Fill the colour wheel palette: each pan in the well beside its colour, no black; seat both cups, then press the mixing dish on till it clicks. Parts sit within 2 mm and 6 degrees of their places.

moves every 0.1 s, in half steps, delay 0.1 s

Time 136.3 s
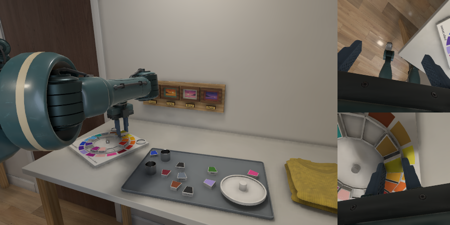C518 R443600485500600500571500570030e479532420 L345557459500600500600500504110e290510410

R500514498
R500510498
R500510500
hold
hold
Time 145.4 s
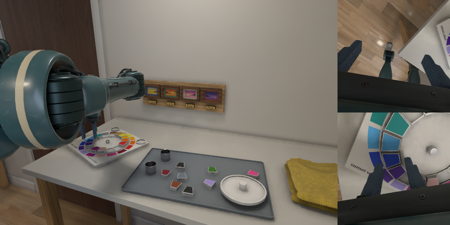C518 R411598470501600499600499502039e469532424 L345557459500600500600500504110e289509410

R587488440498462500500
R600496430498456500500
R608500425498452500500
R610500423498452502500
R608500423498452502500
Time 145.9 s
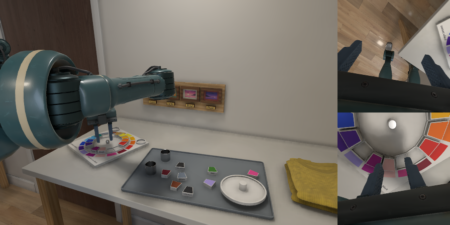C518 R435595454501600500593499537039e495530411 L345557459500600500600500504110e289510410

R608502423498450500500
R608502425498450500500
R608500425498452500500
R608500425498452500500
R606500425500452500500
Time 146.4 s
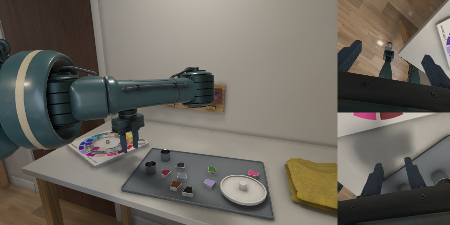C518 R464595434500600500567500575039e517528382 L345557459500600500600500504110e289510410

R602502430500454500500
R596506436498456500500e515494386
R579508448498464500500e506498410
R553508465500476500500e501500442
R528506481500486500500e499498472
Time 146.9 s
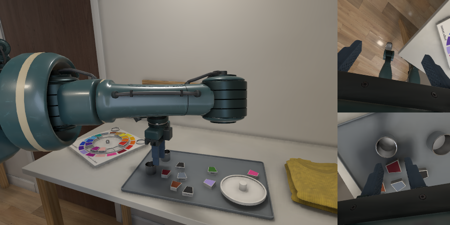C518 R489596417500600499534501594039e524525350 L345557459500600500600500504110e290510410

Re500500492
hold
R500500500
hold
R502512500500502498500
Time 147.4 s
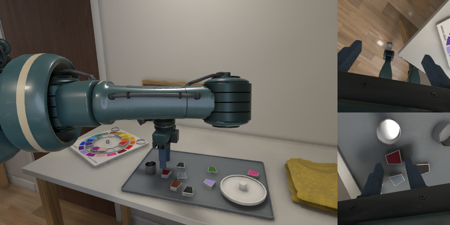C518 R495597413500600499526501597039e524525346 L345557459500600500600500504110e290510410

R502532498500504498500
R502540496
R502536498
R500526500
R500514500
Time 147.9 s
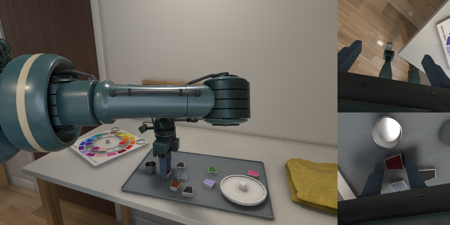C518 R495605413501600499527501596039e524525348 L345557459500600500600500504110e290510410

R500508500
hold
hold
R500500500500500500489
hold
hold
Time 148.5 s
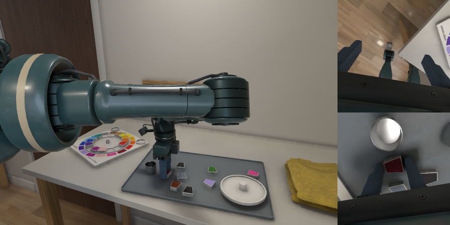C518 R495607413501600499527501596039e524526349 L345557459500600500600500504110e290510410

hold
hold
R500500500500500500497
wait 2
R500476500
R500456500
R498452502502504500500
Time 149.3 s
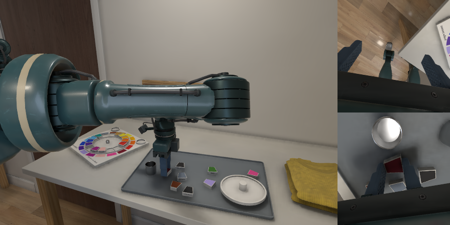C518 R495603413500600499527501596030e524525348 L345557459500600500600500504110e290510410

R492458506500510500500
R478468521500526500500
R461478535500544500500
R441490549498566500500
R427496562498582500500e492506600
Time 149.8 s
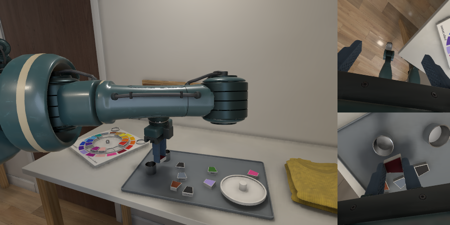C518 R489594418500600500551500586030e524525351 L345557459500600500600500504110e290510410

R422500568500590500500e483502608
R422500568500592498500e475500607
R424500566500594498500e466502603
R424500566502592500500e460500595
R422500568502592500500e452506591
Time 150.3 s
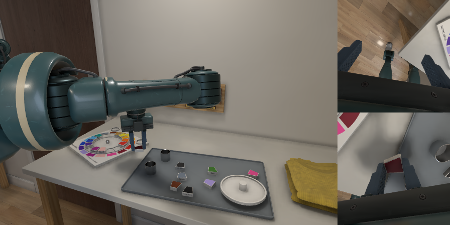C518 R467594436501600499598500519030e518527380 L345557459500600500600500504110e290510410

R422500568502592500500e444508589
R424504566500590500500e442506581
R429506562502584500500e442504571
R445510549502568500500
R461512533502548500500
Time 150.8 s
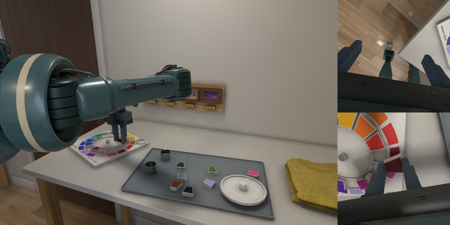C518 R447595454500600500581500441030e504528403 L345557459500600500600500504110e290510410

R480518516500524500500
R492520506500508500500
R498514500
hold
hold
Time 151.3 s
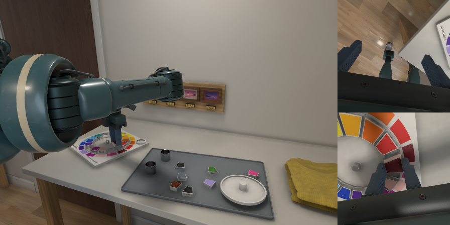C518 R443599457500600499570499429030e498530408 L345557459500600500600500504110e290510410

R502500500
hold
hold
R500512502
R502522504502500500500
R502522502
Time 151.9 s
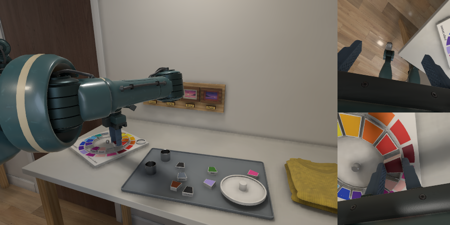C518 R443600457500600500570499429030e498531408 L345557459500600500600500504110e290510410

R500514500
R500510500
R500508500
R500506500
hold
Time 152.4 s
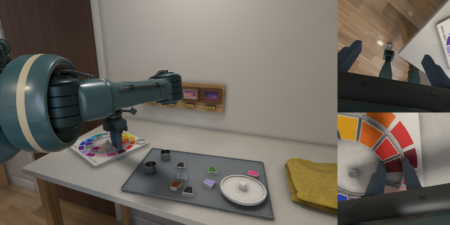C518 R443604458500600500570500429030e498532408 L345557459500600500600500504110e290510410

hold
R500502500500500500509
hold
hold
hold
R500492500
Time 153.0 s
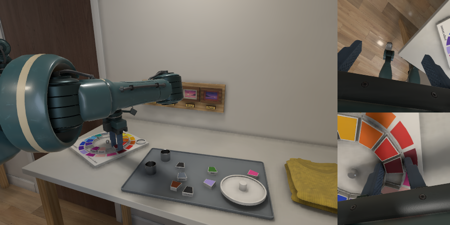C518 R443604458500600500570500429039e498533408 L345557459500600500600500504110e290510410

R500476500
R506466498
R516466494
R538472485498498500500
R565480474
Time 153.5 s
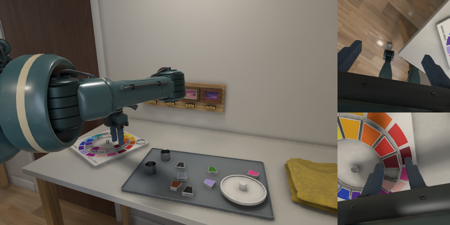C518 R445597457500600500570500429039e500530407 L345557459500600500600500504110e290510410

R589488466500496502500
R605496459500496502500
R611500457500496500500
R611500457498494498500e550488413
R609500457498494500500
